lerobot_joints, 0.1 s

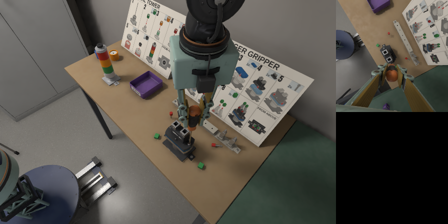R joints 39 41 89 -1 50 -92, 690 -542 239, 0 -1 -100, 80 -60 1, 31. Torso joints 152. Base. Camera 428 -722 687, 40 44 -80, 73 -69 -1
{"j1.pos": 39.2, "j2.pos": 40.8, "j3.pos": 88.8, "j4.pos": -0.7, "j5.pos": 49.7, "j6.pos": -91.7, "grip.pos": 18, "t1.pos": 151.7, "forward.pos": 0.0, "left.pos": 0.0, "turn_left.pos": 0.0}

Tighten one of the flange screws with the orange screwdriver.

{"j1.pos": 39.3, "j2.pos": 41.1, "j3.pos": 88.4, "j4.pos": -0.6, "j5.pos": 50.1, "j6.pos": -70.8, "grip.pos": 0, "t1.pos": 151.6, "forward.pos": -0.1, "left.pos": -0.1, "turn_left.pos": 0.0}
